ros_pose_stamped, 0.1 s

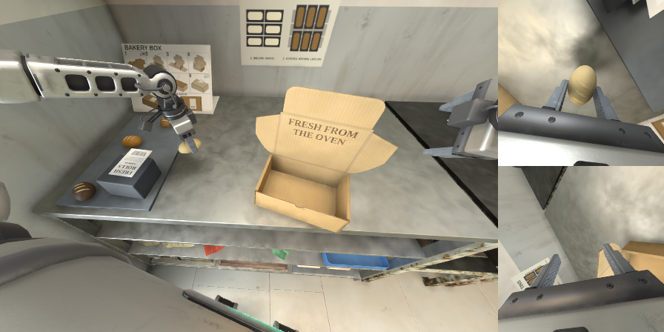R 498 -249 275, 71 -3 -70, -70 2 -71, 80. L 453 347 104, 9 -5 -99, 61 79 1, 47. Base. Head 19 49. Camera 114 25 480, 62 21 -75, 32 -95 0
right_pose: {position: {x: 0.4983, y: -0.2489, z: 0.2747}, orientation: {x: -0.641, y: 0.664, z: -0.278, w: 0.266}}
right_gripper: {position: 0.0805}
left_pose: {position: {x: 0.4532, y: 0.3474, z: 0.1037}, orientation: {x: 0.324, y: 0.945, z: -0.011, w: 0.050}}
left_gripper: {position: 0.0475}
base: {forward: 0.0000, left: 0.0000, turn_left: 0.000}
head: {pan: 0.330, tilt: 0.852}

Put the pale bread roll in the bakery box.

left_pose: {position: {x: 0.4434, y: 0.2958, z: 0.1077}, orientation: {x: 0.257, y: 0.965, z: -0.011, w: 0.054}}
left_gripper: {position: 0.0465}
